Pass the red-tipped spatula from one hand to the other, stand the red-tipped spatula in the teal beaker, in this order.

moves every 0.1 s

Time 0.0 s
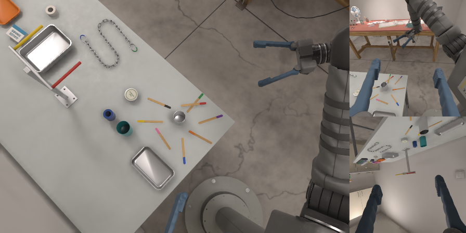C577 R567693341404529496504501400124e587609309 L517643231554535576575521437124e469699157

R500500500500500500460 L500500500500500500460
R499502500502499499500 L499501502499500499460
R498504499505498498500 L498503506498500498460
R495508498511495497500 L497505509497500497460
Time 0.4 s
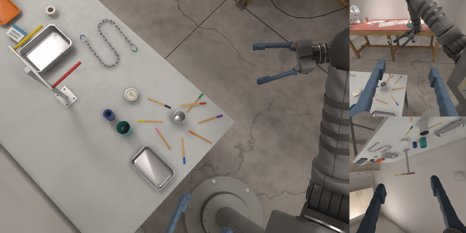C577 R566693341405530496506504400092e587609309 L517644232555535576575520437089e469699158

R493511497516493495500 L496506511496500496460
R492514496520491494500 L495508513495500495460
R491516495522490493500 L493510517493499493460
R491517495523489493500 L492512521492499492460
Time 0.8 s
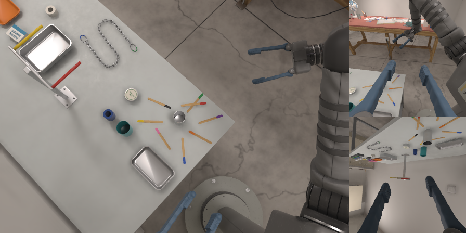C577 R564697340407536494514521403084e584609309 L516646236556536574576513436057e470700159

R491517495523489492500e485498494 L491513523491499491474
R491517495523489492500 L490514524490499491500
R491517495523489492500 L490514524490498492500
R490517495523488492500 L490515524490498492500
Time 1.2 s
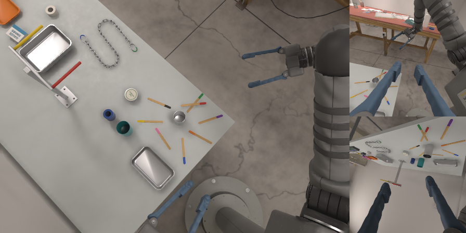C577 R561703338411546494529544415084e579609307 L513650244560538570577498436031e471701161

R491517495523487492500 L490515525490498492500
R491517496523487492500 L490516525490497491500e506502511
R490517496522487492500 L489517525490496492500e506502511
R490517495522486492500 L489517525490496492500
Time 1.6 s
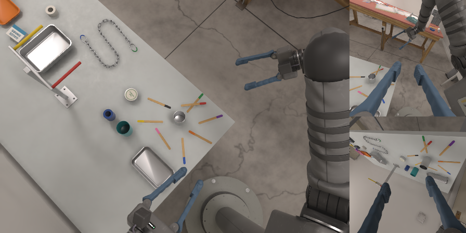C577 R558708337416554494544560433084e573609305 L509655251561540568578484439031e473701164

R491518495521486492500 L488517524490496492500
R491517495521485492500e483499491 L488518524490496492500
R491518496521485492500 L488519524490495493500
R491517495521485492500 L487519524490495493500
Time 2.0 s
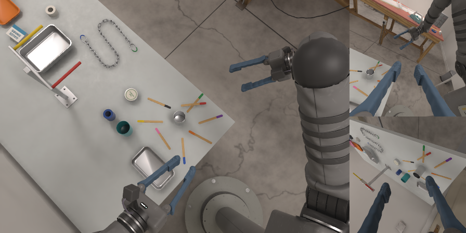C577 R556713335421561494556568453084e568609302 L506660258562542566578472444031e474701167

R490518495520485492500 L487519524490494493500
R490517496520484492500 L487520524490494493500
R490517496520484492500 L486521523491493494500
R491518495520483491500 L486521523491493494500
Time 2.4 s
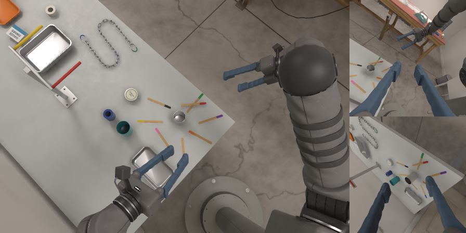C577 R552718334427569496568570478084e561609299 L502666265562544565579461452031e475700169

R491518495519483491500e479502487 L485521522491493494500
R491518495518482491500 L486521522490493494500
R491518495518482491500 L485522522490492494500e505499510
R490517495518482491500 L485522521490492495500e506499510
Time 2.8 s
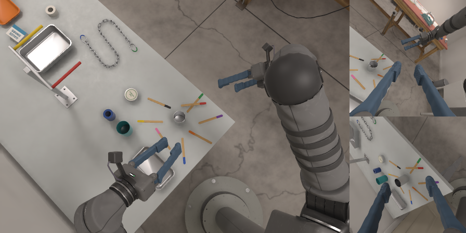C577 R549724332436577498576564509084e555610295 L497673273560547565579450464031e476699172

R490517496518482491500 L483522521491492495500
R490517496517481491500 L483522520491491495500
R491518496517481491500 L483523520491491496500
R491518495516481490500 L482523519491490496500
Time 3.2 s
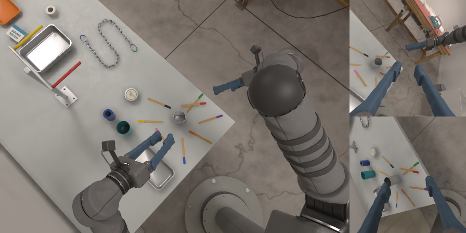C577 R546729331443582500577553536084e547612291 L492680279557551565578443476031e478699175

R491518495516481490500 L481523519491490496500
R490517495515480490500 L481523519492490496500
R490518495515480490500 L481523518492490497500
R490518495514480490500e476512480 L480523517492490497500
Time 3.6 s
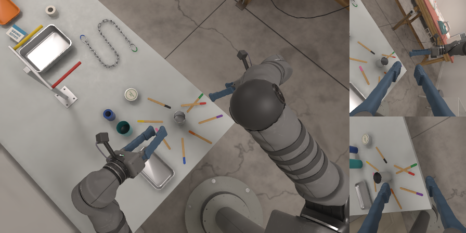C577 R544734330451587503573539556084e539616285 L487686284553554566578438487031e478698177

R491518495514479490500 L479522517492489497500
R490517495513479490500 L480522516493489497500
R491518496513479489500 L481520515493490498500
R490518496513479489500 L482519513494491498500
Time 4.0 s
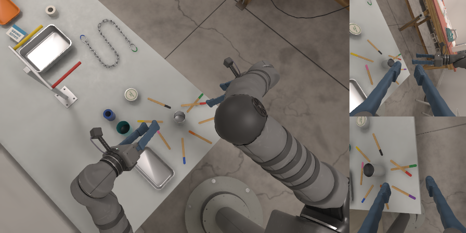C577 R540740328461592506560520578084e531620278 L480694290547558567576435502031e479696179

R490518496513479489500 L482518512494491498500
R490517496512479490500 L484517511494492498500
R491516495511480490500 L487513509496493499500
R493514496509483491500e484515478 L490510507497494499500e499495501
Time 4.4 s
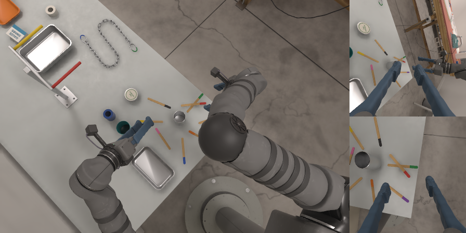C577 R537746327469595510542504590084e524626270 L476699293543561567574434512031e480695181

R494510497507487493500 L492508506497495500500
R496507498505492496500 L493507504
hold
R499502499501498499500
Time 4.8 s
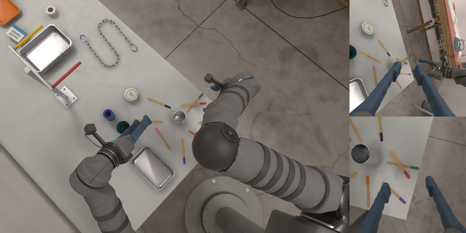C577 R536748326473595513534497594084e521629266 L474701294541562567574434516031e480693181

hold
R500500500
hold
R500500500500500500460
R499502500500498499460
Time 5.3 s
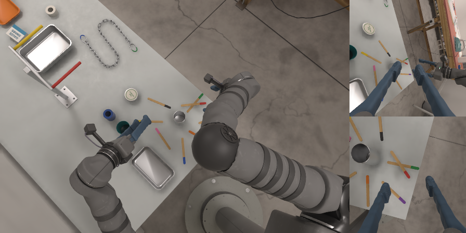C577 R536748326473595513533497594084e521629266 L474701294541562567574434516031e480693181

R498505501500496497460
R497511502499492494460
R496516502498487491460
R494521503497484488474
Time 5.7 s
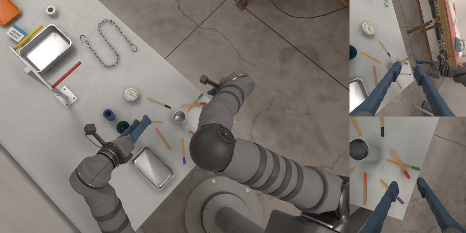C577 R535751327478597509524496597044e519632266 L474701294541562567574434516031e480693181

R493523503497482487500
R493525503497481486500
R493525503497480486500
R494525503497481487500e492526499
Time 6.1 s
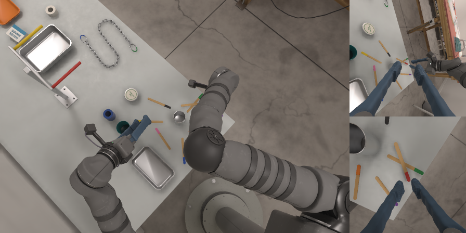C577 R533759328492600503504498600018e516640265 L474701294541562567574434516031e480693181

R494524503498484488500e493525500
R495523502498488491500
R497522502
R499520501500496497500
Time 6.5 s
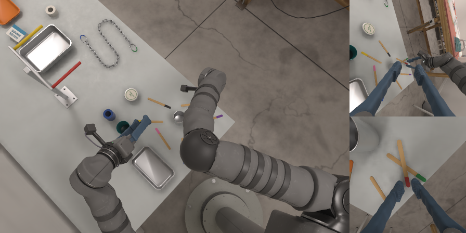C577 R532765328500600500492500600018e515647266 L474701294541562567574434516031e480693181

R500517501
R500512500
hold
hold
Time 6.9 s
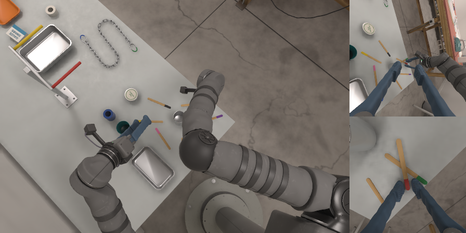C577 R532769328501600500490500600018e514650266 L474701294541562567574434516031e480693181

hold
R500503500500500500491
hold
R500502500
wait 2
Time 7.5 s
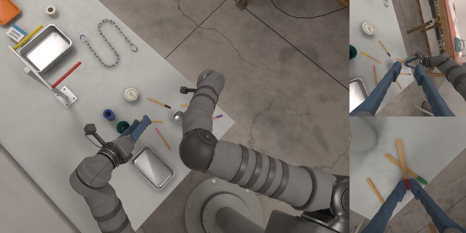C577 R532769328501600500490500599008e514650266 L474701294541562567574434516031e480693181

R500501500500500500497
hold
hold
R500502500500500500508
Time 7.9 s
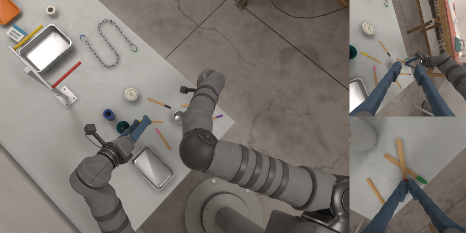C577 R532769328501600500490500599001e514650266 L474701294541562567574434516031e480693181

hold
hold
hold
R500503499
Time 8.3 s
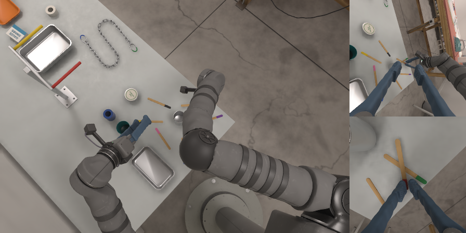C577 R531768329501600500490500599006e514650266 L474701294541562567574434516031e480693181

hold
hold
R500496499
R499489499500500500494
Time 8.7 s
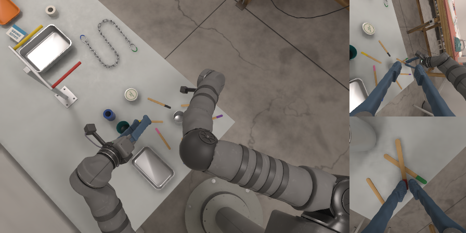C577 R531768328501600500490500599007e514650266 L474701294541562567574434516031e480693181

R495488499500501503500
R488489499500501507500
R479494497499501514500
R472496496498501519500e509485515
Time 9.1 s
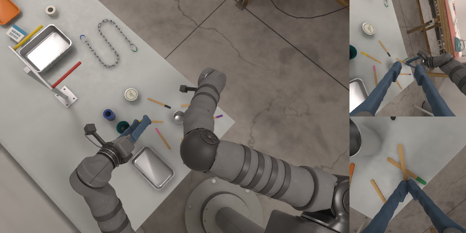C577 R529765328495600500491500600000e515646266 L474701294541562567574434516031e480693181

R468496496498501521500e507491514
R468495496498501521500e504499509
R474496497499500517500e501504505
R481497498499500513500e500506503
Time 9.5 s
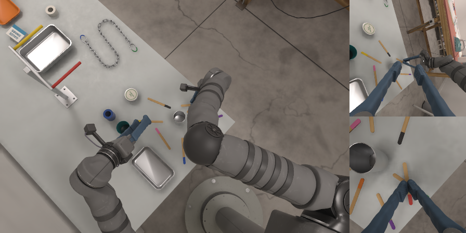C577 R519764327475597498492500600000e517645269 L474701294541562567574434516031e480693181

R488498499e500505502
R493499500499500505500e500503501
Re500501501
hold
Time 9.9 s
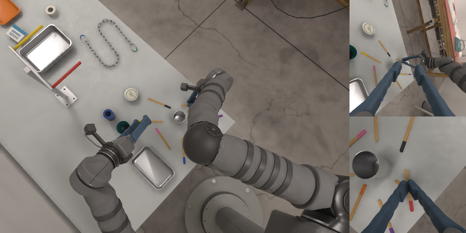C577 R516764326468595497491500600000e516646270 L474701294541562567574434516031e480693181

hold
R500500500
R500501500
R499505500
R499510499500501500500
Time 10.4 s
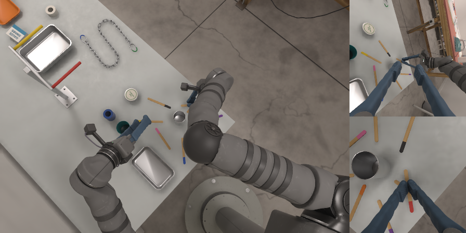C577 R516764326467594497491500600000e516646270 L474701294541562567574434516031e480693181

R499513499
R500513499
R501511500
R503509500
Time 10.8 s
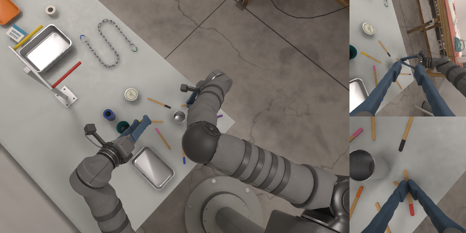C577 R516767326467594497492500600000e516649270 L474701294541562567574434516031e480693181

R507508500
R511509501e499511502
R515509501e498514501
R518509501e498515501 L500500501
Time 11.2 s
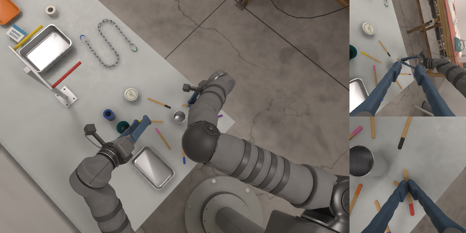C577 R517767327466594498492500600000e516650271 L474701294541562567574434516031e480693181

R518509500e499513502
R515509499
R513509499
hold
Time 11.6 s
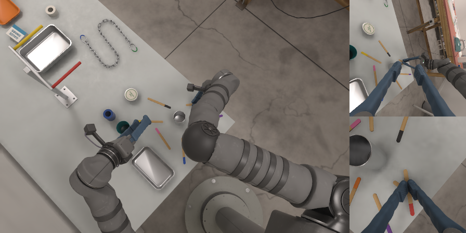C577 R522767327467594498492499600000e516652271 L474700294541562567574434516031e480693181

hold
hold
hold
R500500500
R493492501500500499513
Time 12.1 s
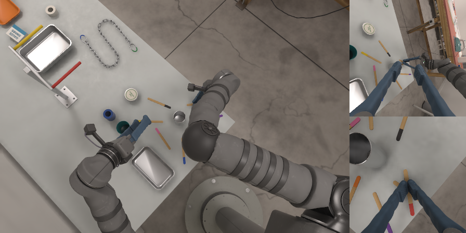C577 R523767327467594498492500600000e516652271 L474701294541562567574434516031e480693181

R476490505
R460490508
R454495508
R456501507e495508490
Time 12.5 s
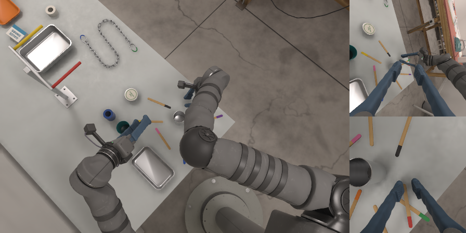C577 R512765329468595498492500600019e515652268 L473701294541562567574434516031e480693181

R468506504
R482509502
R495508501
R503504501
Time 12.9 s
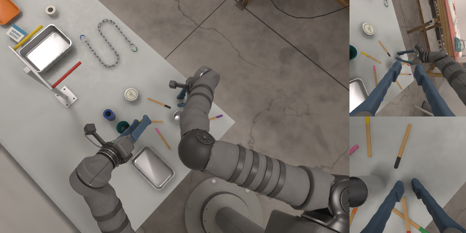C577 R506767330468595498492500600019e514655266 L473701294541562567574434516031e480693181

R508502501
R511501500
R513500500
R514500500
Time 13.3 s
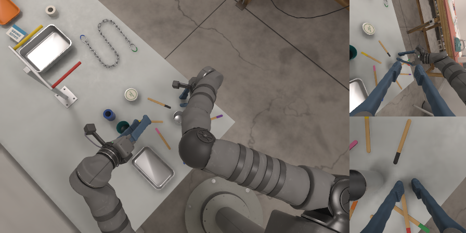C577 R509768330467594498492500600019e514655267 L474701294541562567574434516031e480693181

R514500500
R512500500
R509500500
hold
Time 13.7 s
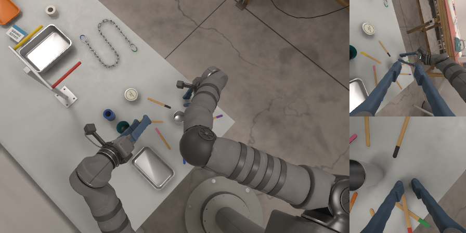C577 R513768330467594498492500600019e515654269 L474701294541562567574434516031e480693181

R502500500
hold
hold
R503500500
R507500500
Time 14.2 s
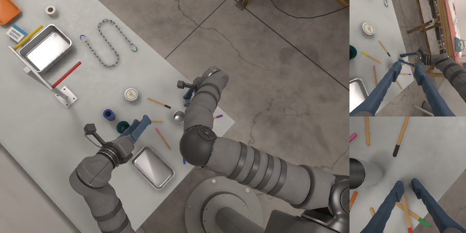C577 R513768330467594498492500600019e515654269 L474701294541562567574434516031e480693181

R511500500
R514500500
R514500501
R513500501
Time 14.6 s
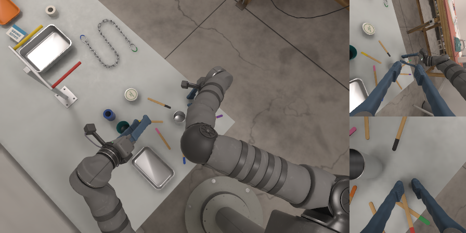C577 R517768330467594498492500600019e515654270 L474701294541562567574434516031e480693181

R510500501
R506500500e502496505
hold
hold
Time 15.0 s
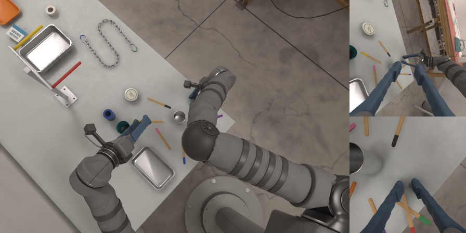C577 R519768330467594498492500600019e516653272 L474701294541562567574434516031e480693181

hold
hold
R499493500
R500487500
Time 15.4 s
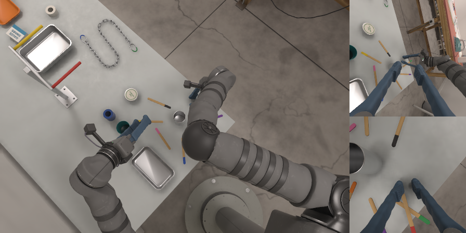C577 R519767330467594498492500600019e516653272 L474701294541562567574434516031e480693181

R508486500500499500500
R520491501500497500500
R537497502500496500500
R552501503499495500500
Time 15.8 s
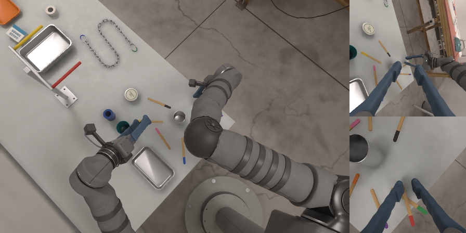C577 R526764331467594497490499599019e517650274 L473701294541562567574434516031e480693181

R562502503499494500500e522494540
R564503503499493500500e525495543
R557504502500494500500e524497539
R545506502500495500500
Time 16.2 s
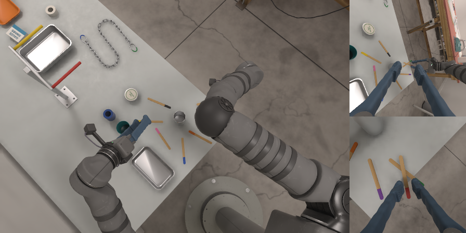C577 R544765332467594495483500599019e524648286 L474701294541562567574434516031e480693181

R529510501
R516514501
R506516500
R502516500
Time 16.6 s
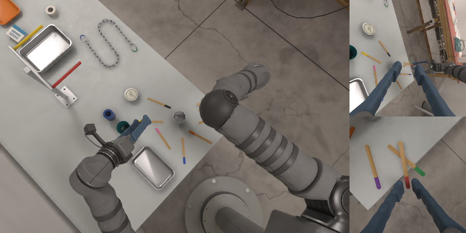C577 R550769332467594494481500598019e527651291 L474701294541562567574434516031e480693181

hold
hold
R500503500
hold
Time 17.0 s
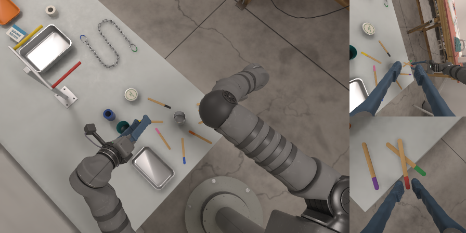C577 R550771332468594494481500598019e527653292 L474701294541562567574434516031e480693181

hold
hold
R500500500500500500481
hold
hold
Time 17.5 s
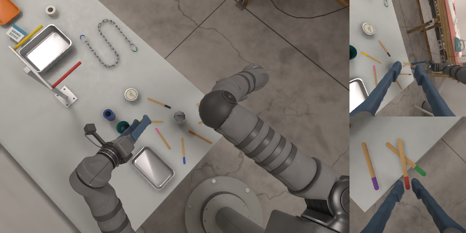C577 R550771332468594494481500598012e527653292 L474701294541562567574434516031e480693181

hold
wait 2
R500498500 L501500500
R500489500 L503497499500499499500
R499476499 L507494498500499498500
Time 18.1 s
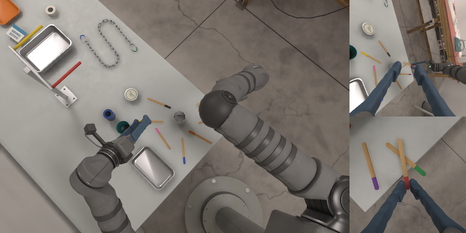C577 R550771332468594494481500598008e527653292 L474701294541562567574434516031e480693181

R496459496499499502500 L513489496500498497500
R491444492498497505500e508449491 L518485494499498496500
R484436485497495510500e515439492 L524480493499498495500
R477433479496494514500e521434492 L528477492499498495500
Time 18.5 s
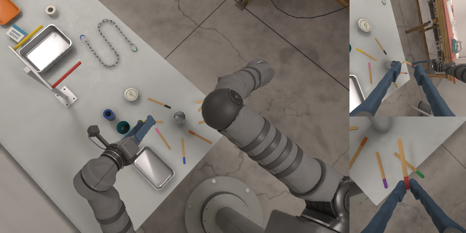C577 R547756330464593493479500598008e528640289 L478696293542561568571432518031e480695180

R471434473495493517500e526436493 L531474491499497494500
R467435471494492519500e530438493 L532473490499497494500
R466436469494491521500 L532473490499497494500
R465436468493491522500 L532474491499497494500
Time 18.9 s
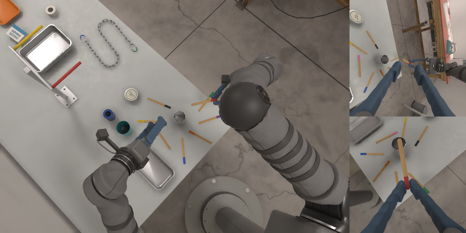C577 R538736322449585486472500596008e536621286 L488688290543559568566428521031e480697180

R465436467493491522500 L532477494499498494500e500500500
R465436467493491522500 L531481497499498494500e501499501
R466439469494492521500 L527488502499499495500
R469444471494492519500 L523495505
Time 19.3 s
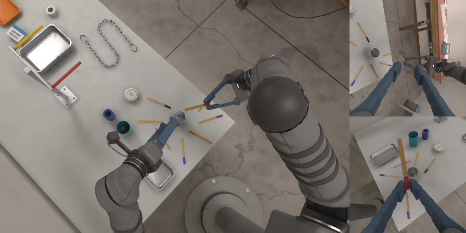C577 R528717312433570476464498593008e546606282 L497682289544557569561424524031e480697180

R475454477495494516500 L516500508500499498500
R482466483496495512500 L511503507e503501503
R489479490 L506503505
R495489495499498504500 L503502503
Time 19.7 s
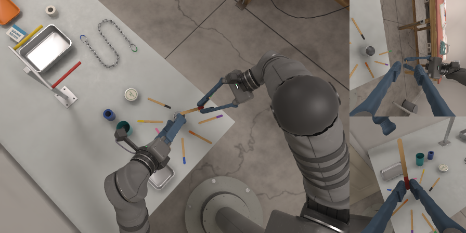C577 R521705306426560469460497591008e553599280 L501682291545557569560423524031e482698181

hold
R499499499
hold
hold
L503504505
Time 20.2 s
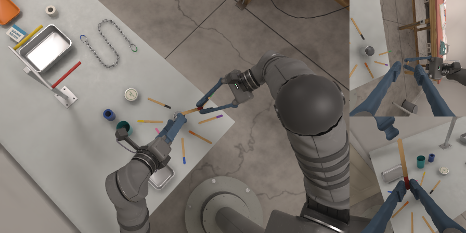C577 R521704305425558468459496591008e554598280 L502683291545557569559423524031e482698181

R500500500 L507509510
L510513515e506501506
L512515518e504499506
L511514517
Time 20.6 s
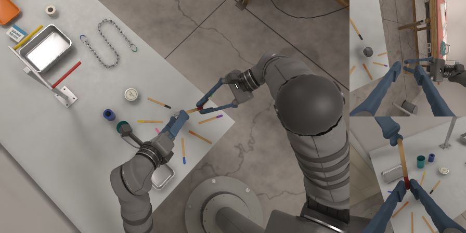C577 R521704305425558468459496591008e554598280 L504686295545557569559423524031e483698183

L510512515
L507509511
L504505506
hold
